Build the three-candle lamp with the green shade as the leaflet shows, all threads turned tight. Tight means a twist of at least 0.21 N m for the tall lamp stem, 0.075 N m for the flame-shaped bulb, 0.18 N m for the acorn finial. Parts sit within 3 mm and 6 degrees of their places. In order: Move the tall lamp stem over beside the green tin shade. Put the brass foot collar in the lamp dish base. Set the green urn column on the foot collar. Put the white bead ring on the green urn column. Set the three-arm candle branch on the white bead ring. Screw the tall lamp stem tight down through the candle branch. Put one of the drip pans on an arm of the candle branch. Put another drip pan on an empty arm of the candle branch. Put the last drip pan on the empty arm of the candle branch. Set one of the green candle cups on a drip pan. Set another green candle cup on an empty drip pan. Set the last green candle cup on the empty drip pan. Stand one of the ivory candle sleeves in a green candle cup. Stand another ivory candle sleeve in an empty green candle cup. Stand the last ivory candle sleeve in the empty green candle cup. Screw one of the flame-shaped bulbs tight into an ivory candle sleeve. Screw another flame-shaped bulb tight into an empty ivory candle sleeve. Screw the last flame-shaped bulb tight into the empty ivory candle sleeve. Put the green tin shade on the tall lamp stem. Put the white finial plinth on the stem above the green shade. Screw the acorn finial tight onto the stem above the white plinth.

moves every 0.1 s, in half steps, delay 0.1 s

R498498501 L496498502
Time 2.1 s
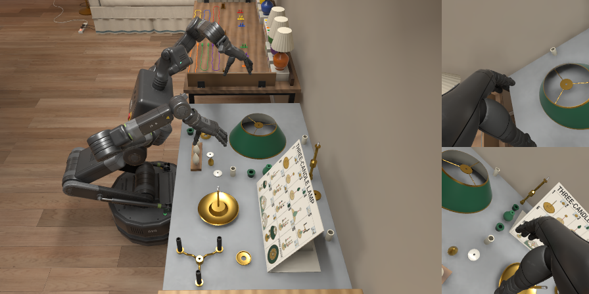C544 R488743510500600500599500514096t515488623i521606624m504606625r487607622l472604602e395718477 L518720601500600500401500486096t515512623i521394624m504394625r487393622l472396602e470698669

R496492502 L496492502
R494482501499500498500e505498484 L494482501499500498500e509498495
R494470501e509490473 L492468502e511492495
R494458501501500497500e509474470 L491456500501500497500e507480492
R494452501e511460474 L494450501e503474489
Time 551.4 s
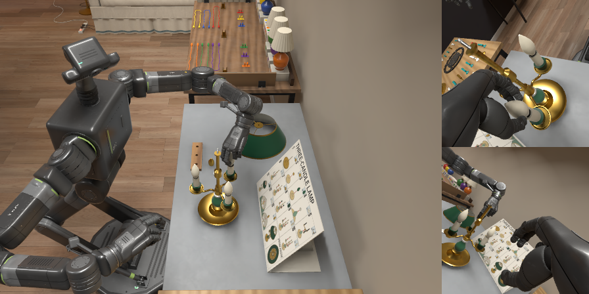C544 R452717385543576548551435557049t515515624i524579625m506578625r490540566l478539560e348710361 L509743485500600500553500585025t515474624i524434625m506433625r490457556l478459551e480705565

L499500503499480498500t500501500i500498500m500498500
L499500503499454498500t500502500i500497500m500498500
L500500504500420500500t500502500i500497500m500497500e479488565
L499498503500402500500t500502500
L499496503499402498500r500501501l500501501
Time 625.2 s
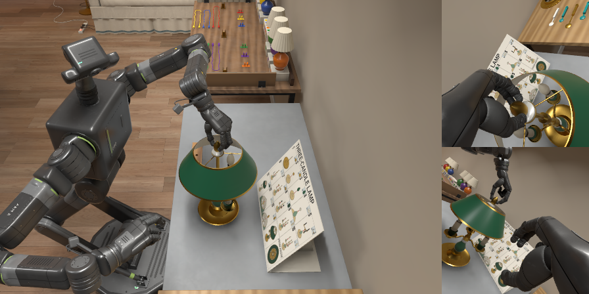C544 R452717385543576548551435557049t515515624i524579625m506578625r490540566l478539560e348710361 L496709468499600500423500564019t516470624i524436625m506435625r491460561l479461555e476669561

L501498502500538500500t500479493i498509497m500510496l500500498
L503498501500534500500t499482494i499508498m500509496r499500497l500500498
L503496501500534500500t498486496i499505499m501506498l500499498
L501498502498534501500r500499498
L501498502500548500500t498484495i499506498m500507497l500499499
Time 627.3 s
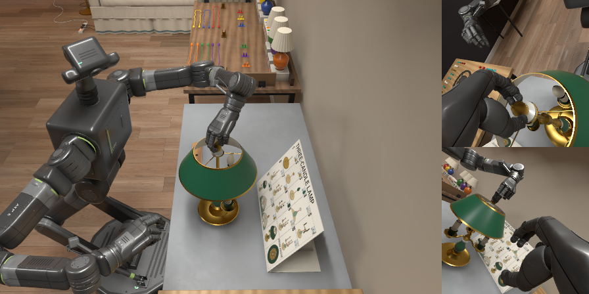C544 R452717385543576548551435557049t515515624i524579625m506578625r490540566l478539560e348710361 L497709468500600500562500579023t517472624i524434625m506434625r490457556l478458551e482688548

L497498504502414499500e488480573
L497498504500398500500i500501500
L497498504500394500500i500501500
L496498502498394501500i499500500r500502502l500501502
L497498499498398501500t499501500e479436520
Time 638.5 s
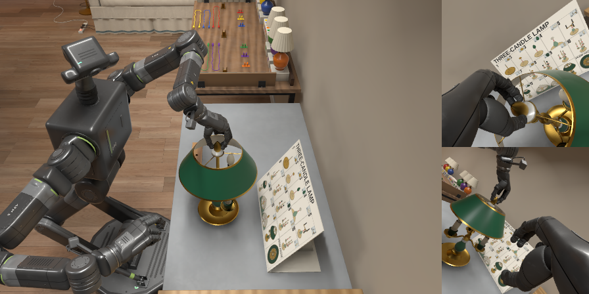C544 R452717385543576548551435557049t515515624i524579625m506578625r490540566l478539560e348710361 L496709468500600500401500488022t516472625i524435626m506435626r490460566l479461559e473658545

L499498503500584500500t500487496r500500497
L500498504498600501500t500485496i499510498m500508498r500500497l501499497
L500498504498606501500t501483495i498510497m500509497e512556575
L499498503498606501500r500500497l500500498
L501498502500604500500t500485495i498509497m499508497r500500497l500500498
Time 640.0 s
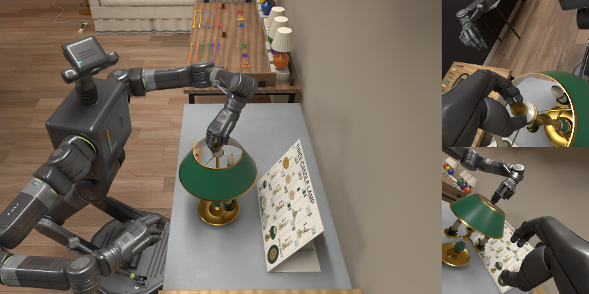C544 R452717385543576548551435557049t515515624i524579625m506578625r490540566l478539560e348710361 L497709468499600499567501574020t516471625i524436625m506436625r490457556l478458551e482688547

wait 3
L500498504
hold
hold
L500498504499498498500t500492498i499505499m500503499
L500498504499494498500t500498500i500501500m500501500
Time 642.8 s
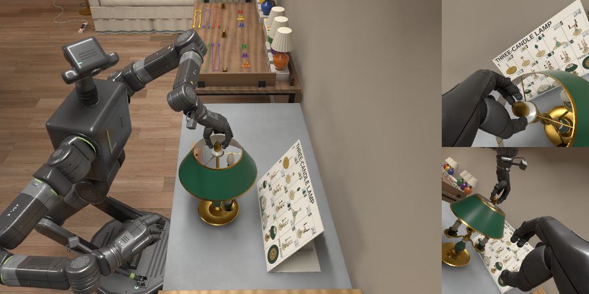C544 R452717385543576548551435557049t515515624i524579625m506578625r490540566l478539560e348710361 L497709468501600500401500485028t515475625i524431626m506431626r490459564l478461558e472657544

L499500498501504502500
L498502501501510502500t500497499i500503499m500502499
L499500503500518500500t501492497i499504498m500502498r500500499l500500499
L499500503500536500500t502487496i499506498m499505497r500500497l500500497
L501500502500568500500t501485496i499508498m500507498l501500497
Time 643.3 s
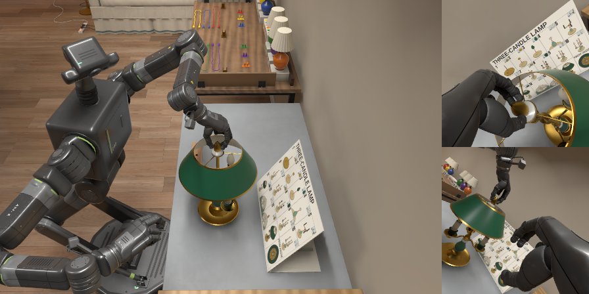C544 R452717385543576548551435557049t515515624i524579625m506578625r490540566l478539560e348710361 L496709468500600500400500490022t515472625i524435626m506435626r490460566l479461560e472658546

L501498502500594500500t502480493i498511496m500509496r500500497
L499498503498606501500r500500497l501499498e510548580
L499500503498606501500t502480494i498511497l501500498
L499498503498604501500m499509497r500500497l500500498
L499498503500602500500i499512497m499510497r500500497l500500498
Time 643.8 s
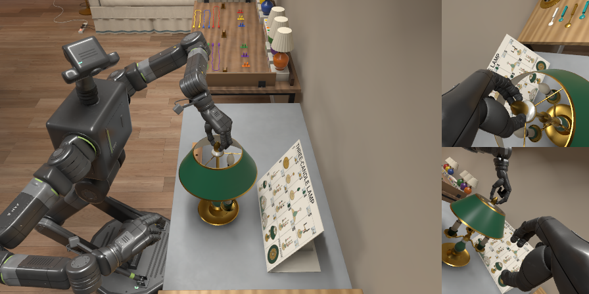C544 R452717385543576548551435557049t515515624i524579625m506578625r490540566l478539560e348710361 L496709468499600501419499559019t515469624i524435625m506436625r490460562l479460556e475668563

L501498502500602500500e521576498
L501500502500602500500t501483495i499511497m500509497r500499497l500499498
L499500503499604498500t501483495i498510497m500507497l500499498
L499500503499608498500t501485495i498509497
L499500503498608501500t501486496i498508498m500506498r500499499l500499499
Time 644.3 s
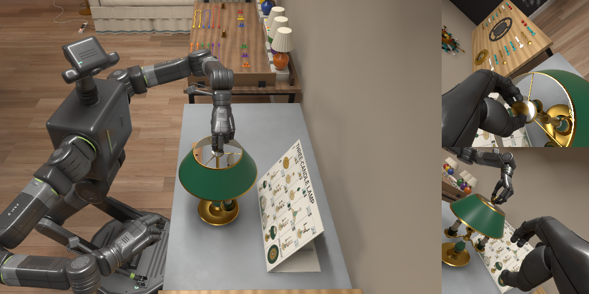C544 R452717385543576548551435557049t515515624i524579625m506578625r490540566l478539560e348710361 L497709468500600501507499600019t515470624i524436625m506436625r490459558l478459552e480685562

L499500503498598501500l500499499e509502417
L499500503500562500500t501486496m501505498r500499499
Lr500499499
L497498504r499498499
Lt501487496
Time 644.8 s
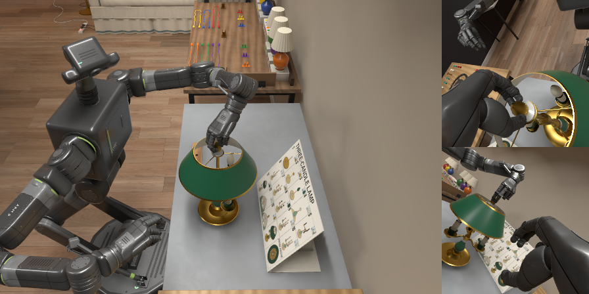C544 R452717385543576548551435557049t515515624i524579625m506578625r490540566l478539560e348710361 L497709468499600500567500574020t515470624i523435626m506436625r490458556l478458551e482688547

Li499507498
Lt501494499i500503499m500503499r501500500
L497498504499496498500t501500500i500499500m500499500r501501500
L497498504499488498500t500501500
L497498504500480500500t500501500i500498500m500498500
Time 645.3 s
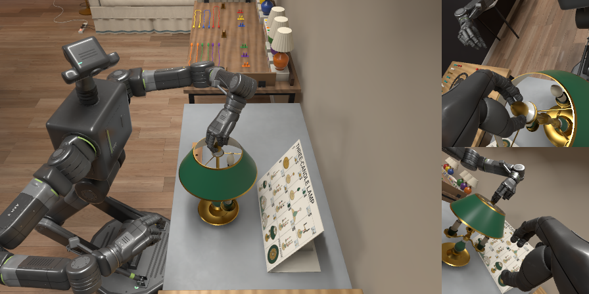C544 R452717385543576548551435557049t515515624i524579625m506578625r490540566l478539560e348710361 L497709468500600500565500576022t514472624i524435626m506435625r491457556l478458551e482688547

L497500504500454500500t500502500i500498500m500498500
L499498503499422498500i500498500m500498500e491488570
L500498504499402498500
L497496504497394499500t501501500r500501502l500501501
L498498501497394499500e478446549
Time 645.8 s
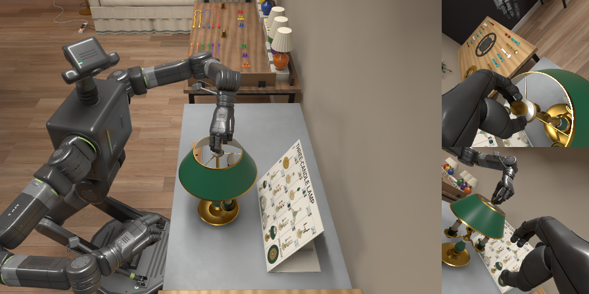C544 R452717385543576548551435557049t515515624i524579625m506578625r490540566l478539560e348710361 L497709468501600501511499599027t514474624i524432626m506432625r491458556l478458551e480685560

L497498499498396501500l500501501
L500498500498398501500r500501502l500500501
L500498500498398501500r500502503l500500502
L500498500498398501500r499501506l501501505
L500498500500394500500l501501504e488436437
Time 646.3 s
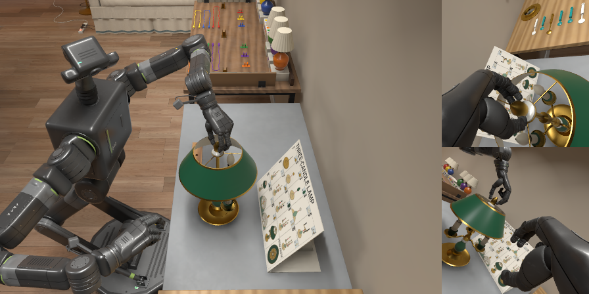C544 R452717385543576548551435557049t515515624i524579625m506578625r490540566l478539560e348710361 L496709468500600500426500568027t515474624i524432626m506432625r491460560l478459553e476671565

L501498502500392500500l500500503
L501496502500392500500r500500502l500500502
L501498502500410500500r500500502e486464417
L501498502500450500500
Ll501500501
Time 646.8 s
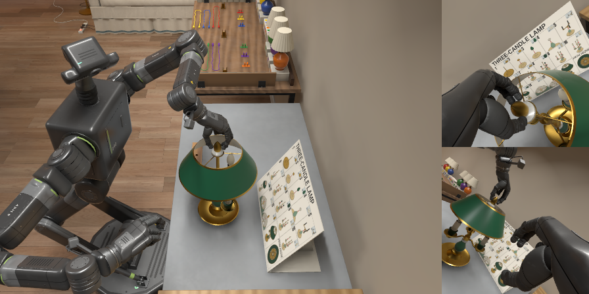C544 R452717385543576548551435557049t515515624i524579625m506578625r490540566l478539560e348710361 L496709468501600500400501492027t515474624i524432626m506432625r490460565l478460558e473658546

L500500504
hold
Ll500501501
hold
L500500500
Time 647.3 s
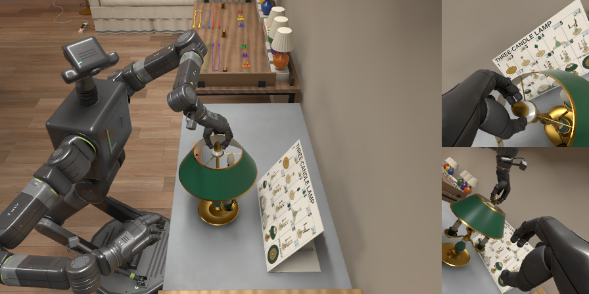C544 R452717385543576548551435557049t515515624i524579625m506578625r490540566l478539560e348710361 L496709468501600500401501485027t515474624i524432626m506432625r490460566l479461559e472657544

L500500500
hold
hold
L501498502500502500500t500498500i500503500m500502500
L502498504501506502500t500495500i500506500m500505500
L502498504501514502500t500495500m500505500
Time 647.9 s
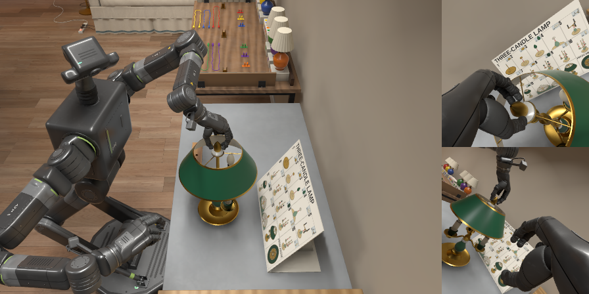C544 R452717385543576548551435557049t515515624i524579625m506578625r490540566l478539560e348710361 L497709467500600500401500487025t515473624i524434626m506433625r490460566l479461560e472657544

L502498504498528501500t500498499i500502499m500501499
L500498504498560501500t501490497i499504498m500503498r500499499l500500499
L500498504500588500500t501483495i499507497m500506497r500500497l501500497
L500498504500604500500t501480494i499509497m499508497e511546578
L500498504497606499500t500479493i498511497m499510496r500500497l501499497
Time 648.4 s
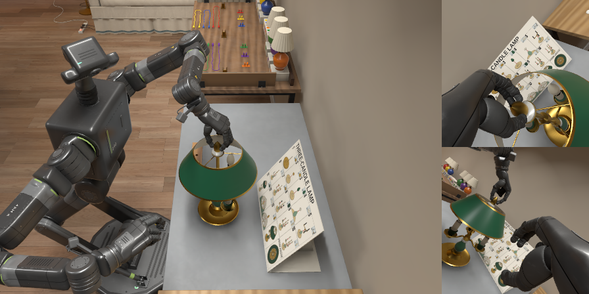C544 R452717385543576548551435557049t515515624i524579625m506578625r490540566l478539560e348710361 L496709468499600501407499536020t516470624i524436625m507435625r490460564l479461558e474662554

L502498504497604499500r500500497l501499497
L502498504498604501500
L504498503498602501500r500500497l500500498
L504498503498602501500t499482494m500509497l500500498e522572482
L504498503498604501500i499511497r500499497l500500498
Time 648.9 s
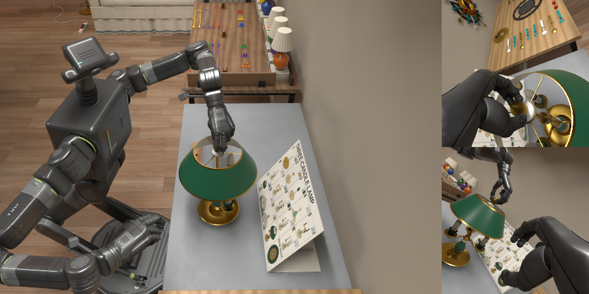C544 R452717385543576548551435557049t515515624i524579625m506578625r490540566l478539560e348710361 L496709468500600501474499597019t517470624i523436625m506436625r490460560l479460554e477678566

L504498503498606501500t499483494i499510497l500499498
L504498503498608501500t498484495m500508497r500499498
L503498501500604500500r500499499e511504411
L501498502500572500500t498485495r500499499l500499499
L501498502500532500500i499509497
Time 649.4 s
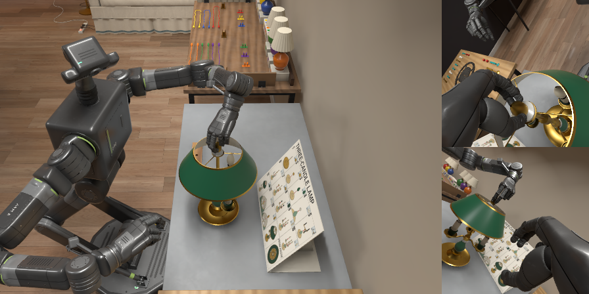C544 R452717385543576548551435557049t515515624i524579625m506578625r490540566l478539560e348710361 L497709468500600500561500579019t516470624i524436625m506435625r490459557l478459552e482688551

Lm500507497r499499499
hold
hold
L501498502500498500500t499491498i499505499m500505499
L501498502500494500500t500499500i500501500m500501500
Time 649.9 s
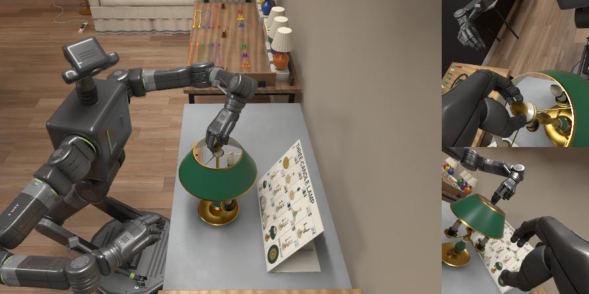C544 R452717385543576548551435557049t515515624i524579625m506578625r490540566l478539560e348710361 L497709468500600500567500574019t516470624i524436625m506435625r490458556l478458551e482688547

L501498502501486502500t500501500i500499500m500499500
L501498502501472502500t500501500i500499500m500499500
L499498503500440500500t500502500i500498500m500498500e495488552
L497498504502410499500
L497496504500396500500m500500499
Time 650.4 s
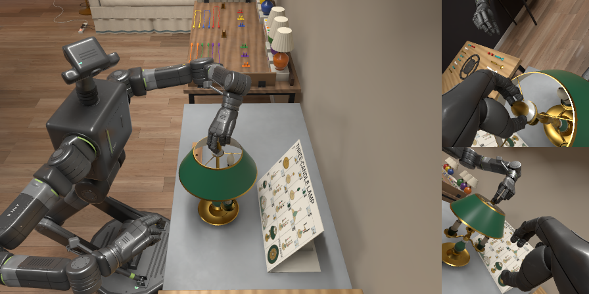C544 R452717385543576548551435557049t515515624i524579625m506578625r490540566l478539560e348710361 L497709468500600501539499592025t515473624i525434626m506433625r490458556l478458551e482687553

L496498502500396500500
L497496499500396500500e478444541
L497498499500396500500
L500498500497396499500
L500498500497398499500m500500501r500500502l500501501e485436472
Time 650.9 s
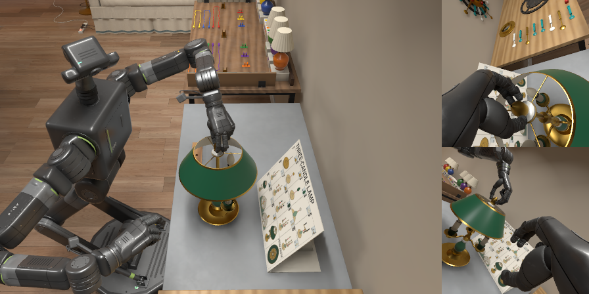C544 R452717385543576548551435557049t515515624i524579625m506578625r490540566l478539560e348710361 L496709468500600501449499586025t515473624i525433626m506433624r490458556l478458551e477675566

L500498500500396500500i499500500r501501502l500501502
L501498502500396500500i499499500r501503503l501502503
L501498502500392500500t500501500m500499500r500501506l501501505e486446413
L503498501500394500500l501501503
L500498500500428500500l500500502
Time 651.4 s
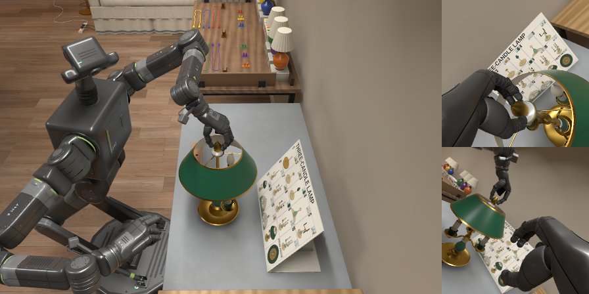C544 R452717385543576548551435557049t515515624i524579625m506578625r490540566l478539560e348710361 L497709468500600500400500509026t515474624i524432626m506433625r490460561l479460555e473660552

L499500503501470502500r500500502l500500502
L501498506501492502500r500500502
L500500504r500500502
Ll500500502
L500500500500502500500t500496500i500505500m500505500r500500501
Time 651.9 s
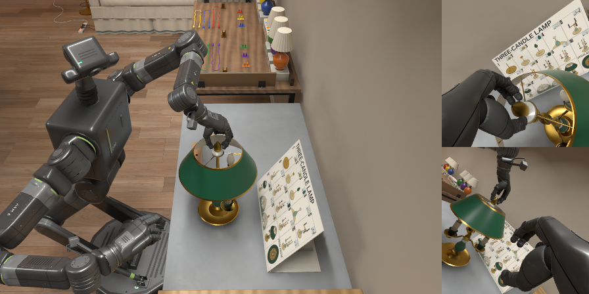C544 R452717385543576548551435557049t515515624i524579625m506578625r490540566l478539560e348710361 L497709468500600500401500485027t515474624i524432626m506432625r490460565l478461558e472657544

L500500500500504500500t500495500i500506500l501500501
L498500501500508500500i500506500m500505500
L499500503500516500500t500492498i499504498m500503498
L499500503500536500500t501483494i499508497m500508496r500500497l500500498e502506530
L499500503500570500500t502477492i498511496m500510495
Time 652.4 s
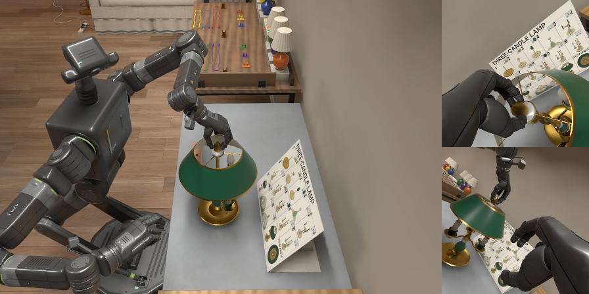C544 R452717385543576548551435557049t515515624i524579625m506578625r490540566l478539560e348710361 L496709467500600500400500495021t515471624i524436626m506435625r490460566l479461559e473658545

L499498503498596501500t502478493r500500497l501500497
L500498504498604501500t502478492i498512496m499511495r500500497e512550579
L499498503500604500500m499511496l501499498
L499498503500604500500t501479493r500500497l500500498
L501498502498602501500
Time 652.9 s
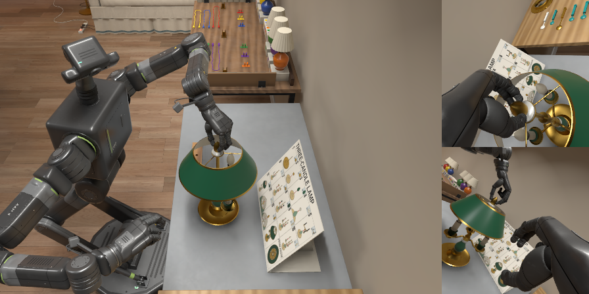C544 R452717385543576548551435557049t515515624i524579625m506578625r490540566l478539560e348710361 L496709468500600501431499572019t516470624i524436625m505436625r490460561l479460555e475668563

L501498502498602501500t501480493r500500497l500500498e521574501
L501498502500604500500i498511497m500510497l500499498
L501498502500606500500t500481494m501509497r500499498l500499498
L501498502497608499500r500499498l500499498
L501500502497608499500i499510497
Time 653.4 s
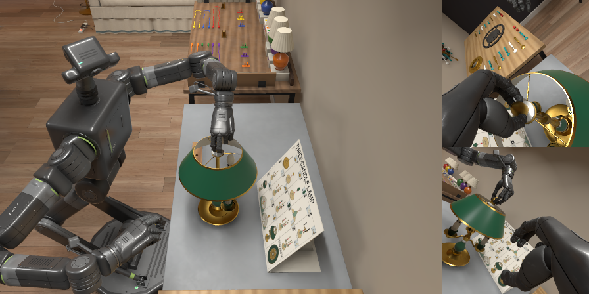C544 R452717385543576548551435557049t515515624i524579625m506578625r490540566l478539560e348710361 L497709468499600501508499600019t516470624i524436625m506436625r490459558l479459553e480685561

L501500502500598500500t499482494m500508497r499499499l500499499e508502415
L499498503500560500500t499483495i499509497
Lm499507497r500498499
Lt498484495
Li498508497
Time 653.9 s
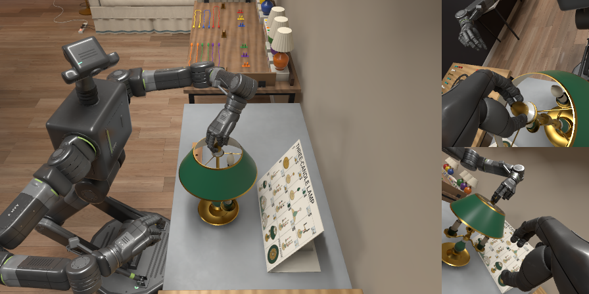C544 R452717385543576548551435557049t515515624i524579625m506578625r490540566l478539560e348710361 L497709468499600499567501574019t517471624i524437625m506436625r490458556l478458551e482688547

hold
Lt498484495
hold
L500498504t498482495i498509498m501508497
Lt498482494
Li499510497
Li499510497
Lt498484495
Lt498485495i498508497m500508497
